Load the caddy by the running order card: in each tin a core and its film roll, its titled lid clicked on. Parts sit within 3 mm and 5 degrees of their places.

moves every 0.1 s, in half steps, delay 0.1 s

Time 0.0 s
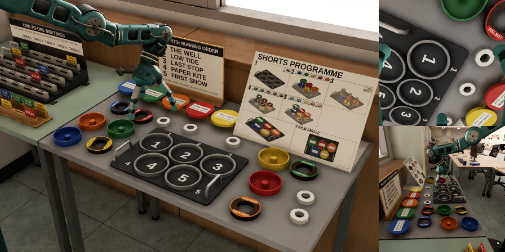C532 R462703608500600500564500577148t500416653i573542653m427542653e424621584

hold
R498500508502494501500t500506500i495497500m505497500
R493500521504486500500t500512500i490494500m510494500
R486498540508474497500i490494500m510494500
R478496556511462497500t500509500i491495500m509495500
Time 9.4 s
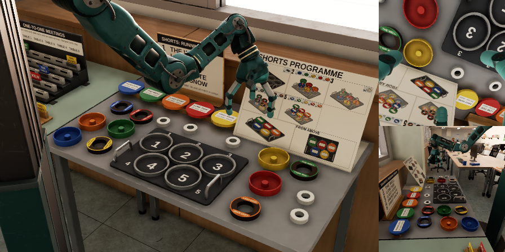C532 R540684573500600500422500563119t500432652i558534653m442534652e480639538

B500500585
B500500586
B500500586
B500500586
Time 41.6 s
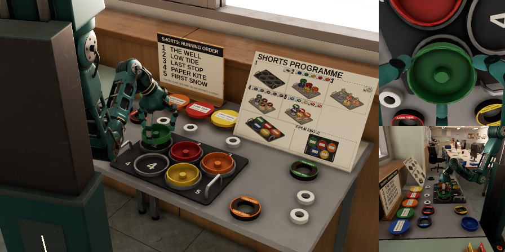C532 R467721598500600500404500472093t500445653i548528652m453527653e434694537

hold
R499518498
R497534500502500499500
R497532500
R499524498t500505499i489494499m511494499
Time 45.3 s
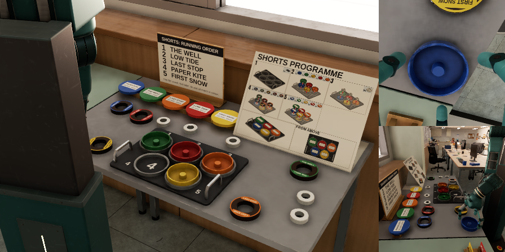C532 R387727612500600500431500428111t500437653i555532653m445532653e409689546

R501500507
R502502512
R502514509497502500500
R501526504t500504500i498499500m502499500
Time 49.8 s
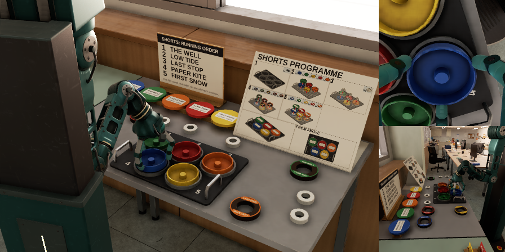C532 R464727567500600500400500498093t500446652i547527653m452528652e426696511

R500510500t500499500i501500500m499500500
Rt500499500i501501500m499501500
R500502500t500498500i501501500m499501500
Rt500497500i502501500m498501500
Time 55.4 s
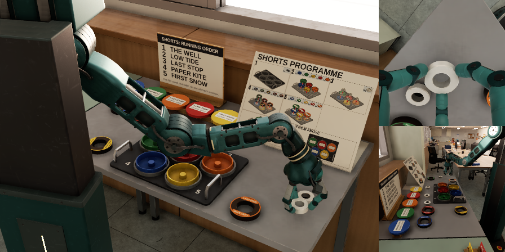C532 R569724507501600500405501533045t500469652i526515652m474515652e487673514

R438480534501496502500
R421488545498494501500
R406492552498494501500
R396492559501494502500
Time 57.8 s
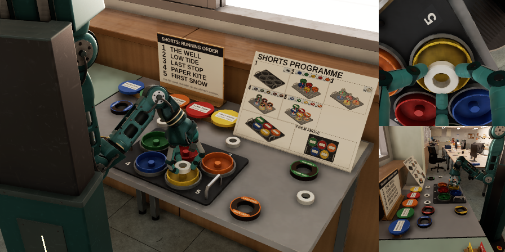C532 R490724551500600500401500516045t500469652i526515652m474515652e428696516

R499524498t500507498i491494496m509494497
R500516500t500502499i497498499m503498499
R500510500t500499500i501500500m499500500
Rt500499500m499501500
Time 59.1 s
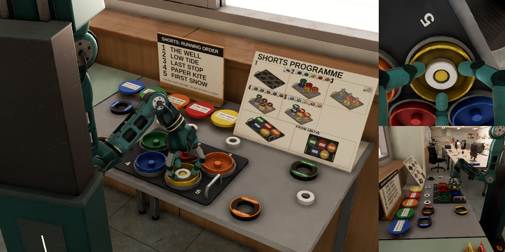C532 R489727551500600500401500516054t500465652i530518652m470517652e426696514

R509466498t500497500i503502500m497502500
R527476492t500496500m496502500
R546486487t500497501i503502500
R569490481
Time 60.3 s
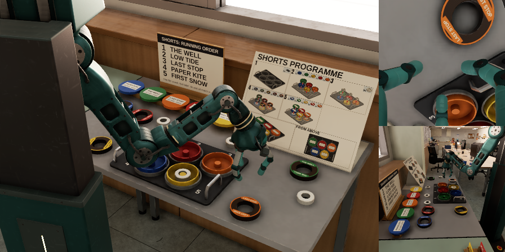C532 R540719536499600500401499516062t500461653i534520652m466520652e462689525

R621508465
R614516470
R606526472
R587532477
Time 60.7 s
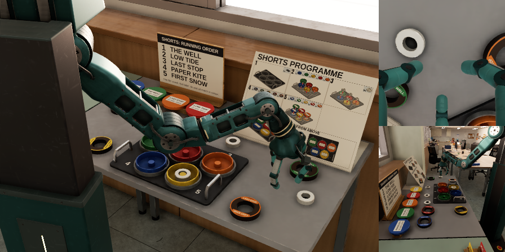C532 R566721529499600500401499516062t500461653i534520652m466520652e482677524

R566534483
R542530492
R525520496
R510510500
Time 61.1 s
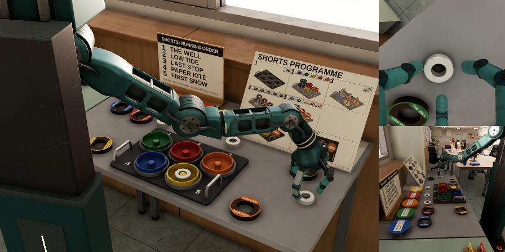C532 R578728525499600500401499516062t500461653i534520652m466520652e495663522

hold
hold
hold
R500516503
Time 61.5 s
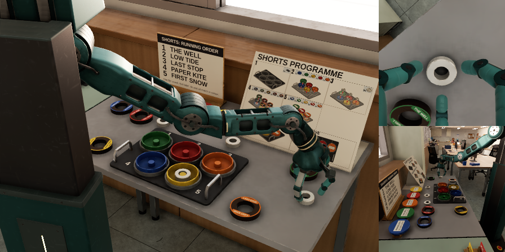C532 R579729525500600500401500516062t500461653i534520652m466520652e497661522

R500528503500498500500t500504500i498499500m502499500
R498526501t500509500i493496500m507496500
R500516500t500513500i490494500m510494500
R500508500t500508500i490494500m510494500
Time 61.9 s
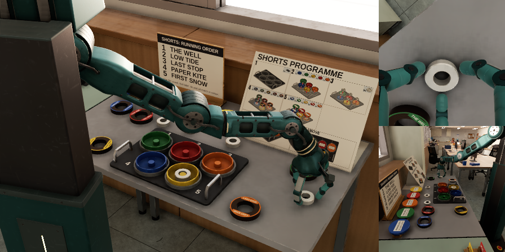C532 R579733525500600500401500515053t500467653i531518652m469518652e498660522

R500502500t500506500i496497500m504497500
Rt500504498i495497498m505497498
Rt500509496i490494495m510494495
Rt500512494i485492493m515491493
Rt500512495i486492494
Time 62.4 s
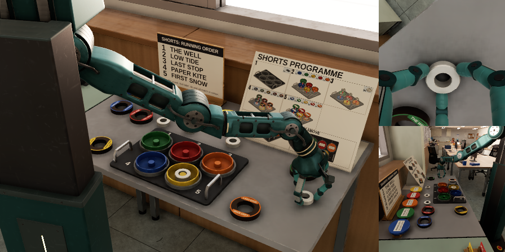C532 R579734525500600500401500515045t500471653i527516653m472516653e498659522

R500498500t500511496m514492495
R500486500
R500470500
R497456502
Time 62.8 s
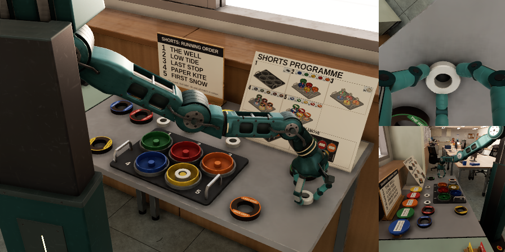C532 R579733525500600500401500515044t500472652i527516652m473516652e498660522

R491448505
R480454513
R465468523
R443480535
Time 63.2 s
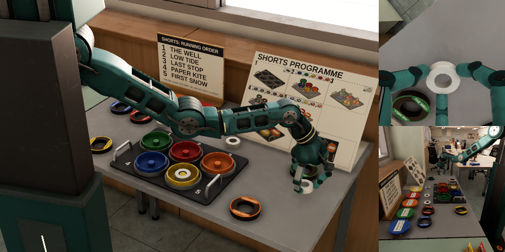C532 R577723526500600500401500515044t500472652i527516652m473516652e494665523

R428486545
R416490552
R408492558
R405496560
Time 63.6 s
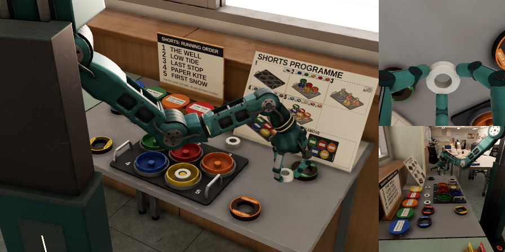C532 R563719536501600500401501515044t500472652i527516652m473516652e481677526

R405498560
R405502560
R405506560
R409510559
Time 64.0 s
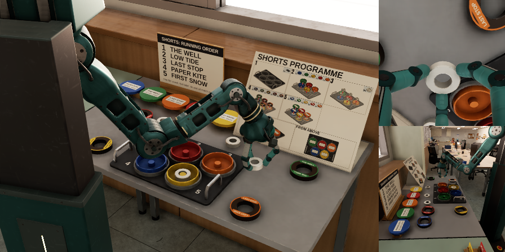C532 R542718548501600500401501515044t500472652i527516652m473516652e466686530

R416512554
R428512547
R443510538
R462506526
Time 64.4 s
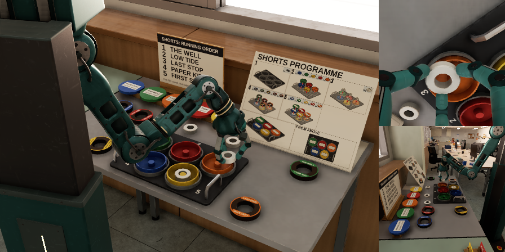C532 R524721560501600500401501515044t500472652i527516652m473516652e454691532

R474504516
R488502507
hold
hold
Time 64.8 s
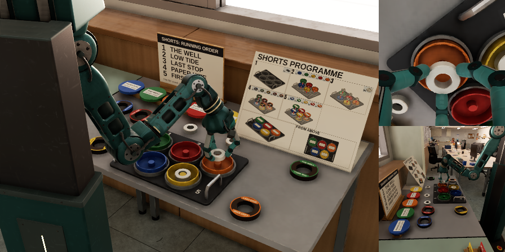C532 R517722564500600500401500515044t500472652i527516652m473516652e451692532

R503516500
R504532502503502500500
R501532502
R500524500500500500500t500508497i489495496m511494496
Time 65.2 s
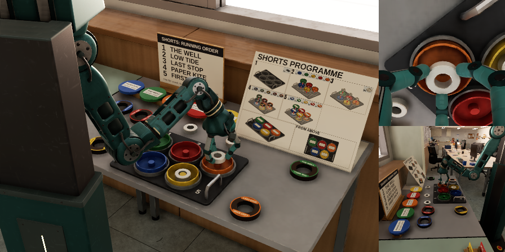C532 R518725564500600501401500515044t500472652i527516652m473516652e450692532

R500516500t500503499i496498499m504498499
R500510500t500499500i501500500m499500500
R500504500t500499500m499501500
R500502500t500498500i501501500m499501500
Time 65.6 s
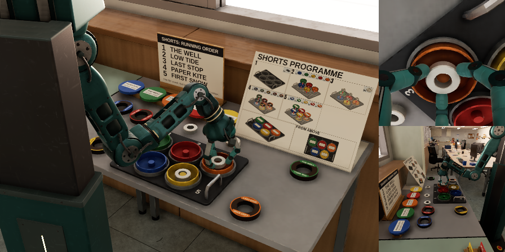C532 R518729564500600500401499515046t500471652i528516652m472516652e449692531

Rt500498500i502501500m498501500
Rt500497500i503502500m497502500
Rt500496500m498501500
Ri501500500
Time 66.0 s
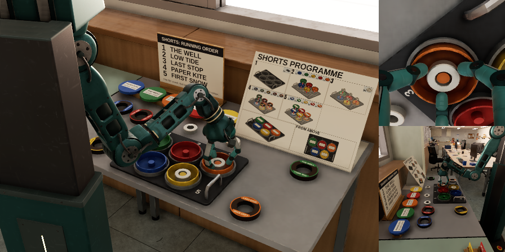C532 R518729564500600501401500515051t500468652i530517652m470517653e449692531

R500498500
R500486500t500499500
R500470500
R501464504
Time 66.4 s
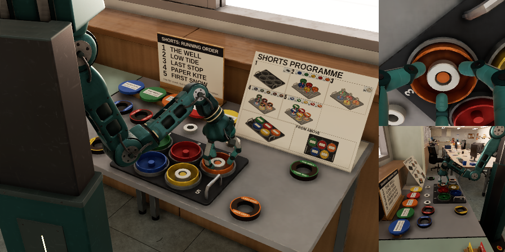C532 R518728564500600501401500516055t500465652i531518652m469518653e449692531

R503466510t500497500i502501500m498501500
R510476525t500496500i503502500m497502500
R519486543
R527492566
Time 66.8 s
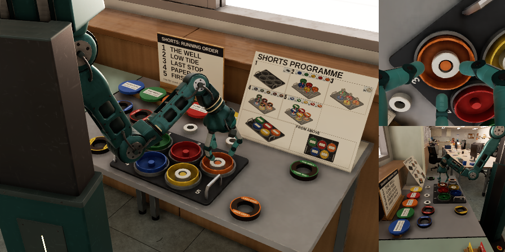C532 R519721567500600501401500515058t500463652i532518652m467519653e453691534

R535494585
R539504597
R540518598
R533530583
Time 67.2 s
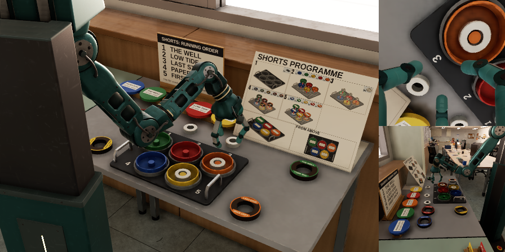C532 R526721584499600500401499516062t500461652i534520652m466520653e462684546

R524534563
R516530539
R509520524
R505510509
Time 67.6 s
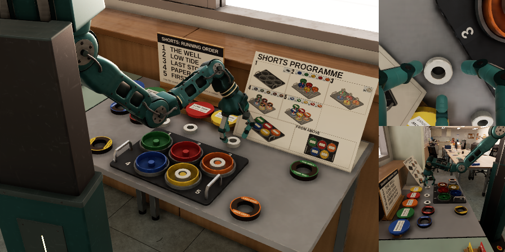C532 R532727598499600500401499515062t500461652i534520652m466520653e468676555

R502502503
hold
hold
R499516498
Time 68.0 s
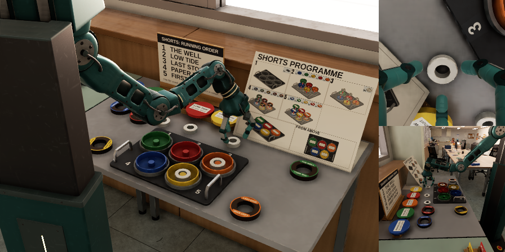C532 R532728600500600500401500515062t500461652i534520652m466520653e468675556

R499530496499500498500t500503500i498499500m503498500
R499528496t500508500i493496500m507496500
R500516500t500512500i490494500m511494500
R500508500t500512500i490494500m511494500
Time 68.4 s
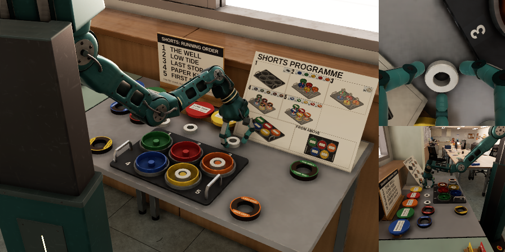C532 R532733599500600500401500516053t500466652i530518652m470518653e468676556

Rt500502499i497498499m504498499
Rt500504498i492496497m508496497
Rt500509496i487493494m513493494
Rt500511496i486492494m514492494
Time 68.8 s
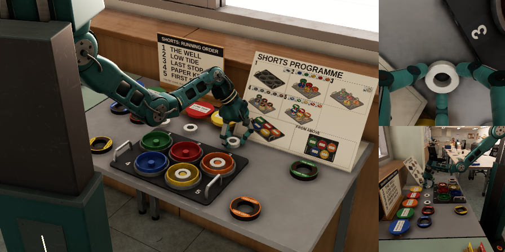C532 R532734599500600500401500515046t500470652i527516652m473516653e468676556

hold
R500498500t500509497
R500486500
R498470501
R497454500
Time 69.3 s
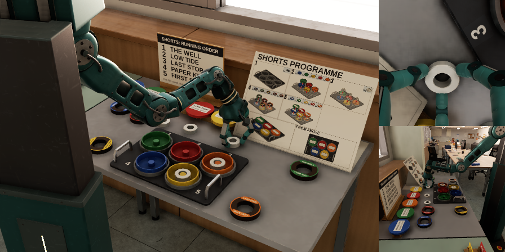C532 R532733599500600500401500516045t500470652i527515652m473515652e468676556

R492448496
R480454491
R465468485
R446480477
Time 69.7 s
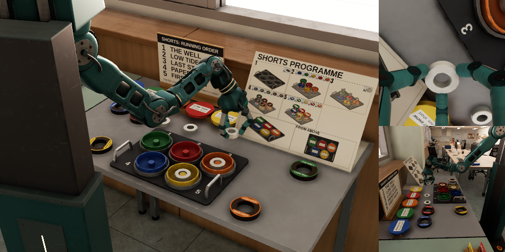C532 R530723598501600500401501515044t500470652i527515652m473515652e466677555

R431488468
R419494462
R411498459
R411504459
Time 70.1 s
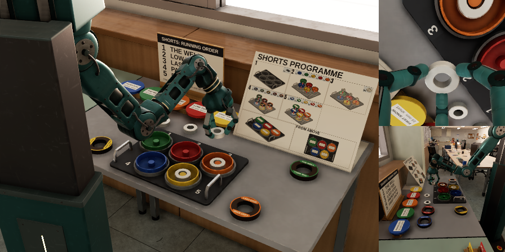C532 R516719592501600500401501515044t500470652i527515652m473515652e457685548

R416508462
R428510468
R443510474
R461508483
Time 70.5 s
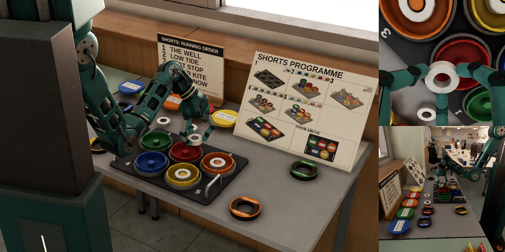C532 R498721584501600500401501515044t500470652i527515652m473515652e444692539

R477504490
R489502496
hold
hold
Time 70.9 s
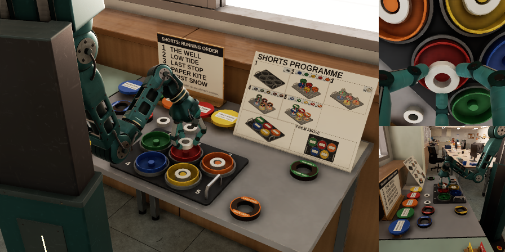C532 R492722581501600500401501515044t500470652i527515652m473515652e441693535

R501516502
R501532502501500502500
R500532500
R500524500t500507498i490494497m510494496
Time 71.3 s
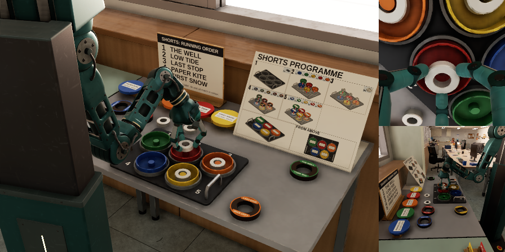C532 R492725581500600500401500515044t500470652i527515652m473515652e440693534

R501516502t500502499i497498499m503498499
R500510500t500499500i501500500m499500500
R500504500t500499500i501501500
R500502500t500498500i501501500m499501500
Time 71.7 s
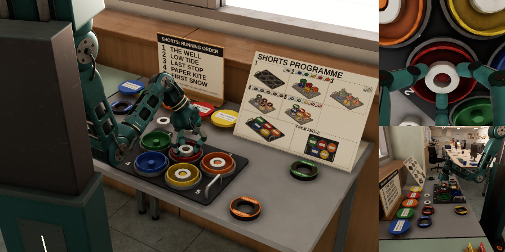C532 R492729581500600500401500515047t500469652i528516652m473516653e439694533

Rt500498500i502501500m498501500
Rt500497500i502501500m497501500
hold
Rt500498500
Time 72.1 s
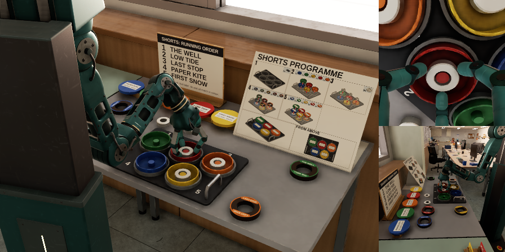C532 R492729581500600501401500515051t500467652i530517652m471517653e439694533

R500498500
R500486500
R500472500
R500464503t500499500
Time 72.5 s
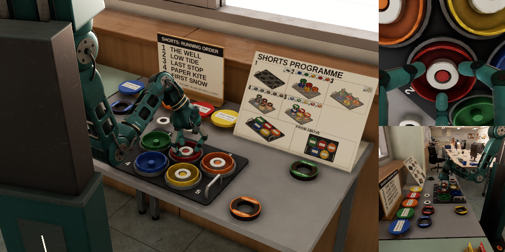C532 R492727581500600501401500515054t500465652i530518652m469518653e440694533

R500464510t500497500i503502500m498501500
R503476523500498500500t500496500m497502500
R506488539500496500500i503502500
R506492559498496501500
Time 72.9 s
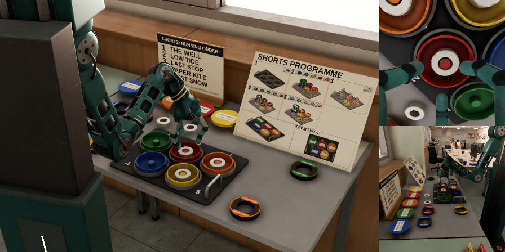C532 R493721585500600501401500515060t500462652i533519653m467519653e442693537

R507490576500496500500
R511494591500494500500
R512502598500494500500
R510514597502494499500
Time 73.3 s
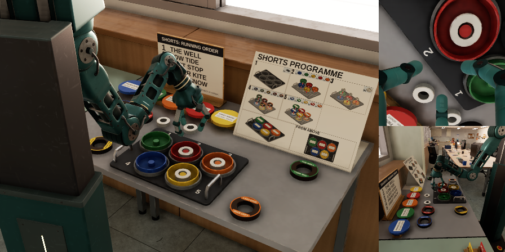C532 R495720602500600500401500511062t500461652i534520653m466519653e446688549

R510526587502494499500
R508532571
R505532555503498500500
R503524536
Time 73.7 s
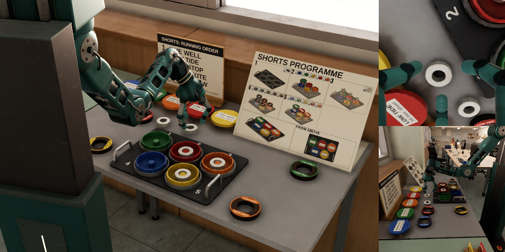C532 R496725620500600499400500507062t500461652i534520653m466519653e450680562

R502516519502498499500
R501508507
hold
hold
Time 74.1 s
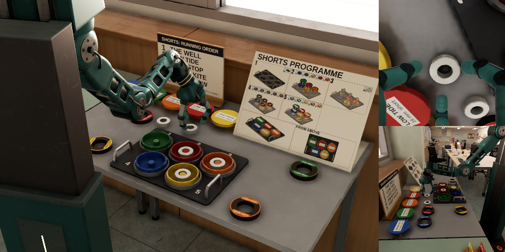C532 R497728623500600500400500506062t500461652i534520653m466519653e451677565

hold
R498500497
R494504492
R495516494
R498528497t500502500i497498500m503498500
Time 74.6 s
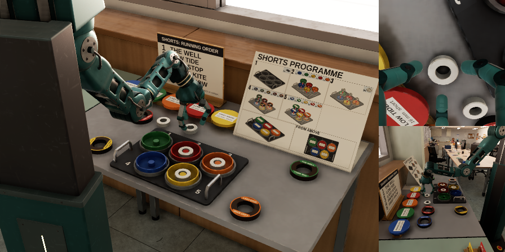C532 R496729622500600500400500506062t500461652i534520653m466519653e450678564

R500526500t500508500i493496500m508496500
R500518500500502500500t500511500i489494500m511494500
Rt500511500i490494500m510494500
Rt500501500i497498499m503498499
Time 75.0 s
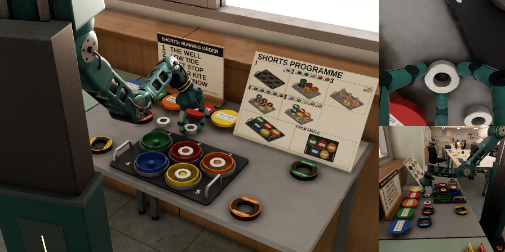C532 R496734622500600500400500507047t500469652i528516653m473516653e450678564

Rt500504498i493496496m507496496
R500502500t500509496i487493494m513493494
Rt500511496i486492494m514492494
hold
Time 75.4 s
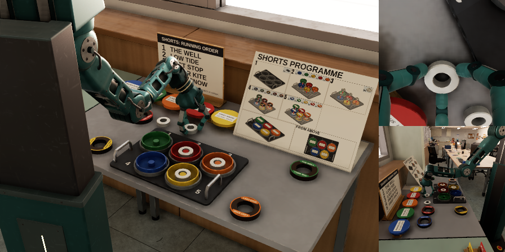C532 R496734622500600500400500507045t500469652i527515652m474515652e450678564

R500498500t500509497
R500486500
R500470500
R498454497
R495448491
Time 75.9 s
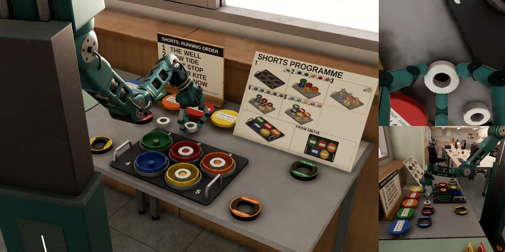C532 R496731622500600500400500507045t500469652i526515652m474515652e450678564

R487456477500498500500
R477466462
R467478442498496501500
R456486425
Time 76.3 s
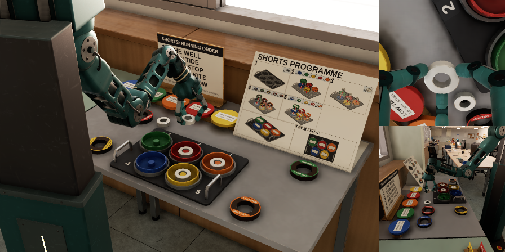C532 R493721618500600501400500506045t500469652i526515652m474515652e448681560

R447492412498496501500
R443494402500496500500
R441498396498496501500
R441502396498494501500
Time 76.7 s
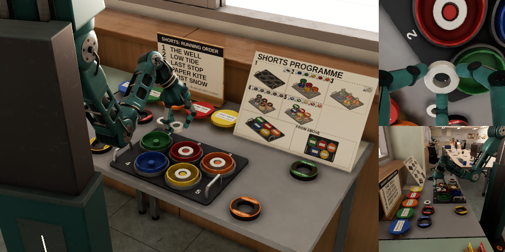C532 R483719599500600501400500503045t500469652i526515652m474515652e441690545

R443508402
R446512410498496501500
R456512422498496501500
R466512438
